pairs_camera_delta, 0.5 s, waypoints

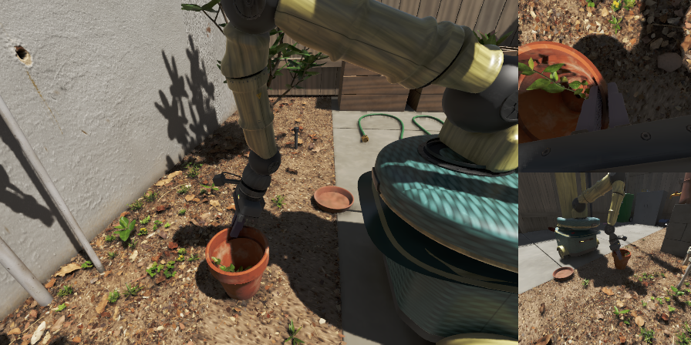R -67 157 639, -36 84 40, -21 -49 85, 10. Camera 586, -6 -86 -51

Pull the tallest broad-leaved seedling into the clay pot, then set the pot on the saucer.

position x=-1 y=-13 z=-5 rotation rx=-0.6 ry=+0.0 rz=+0.1 grip=-10
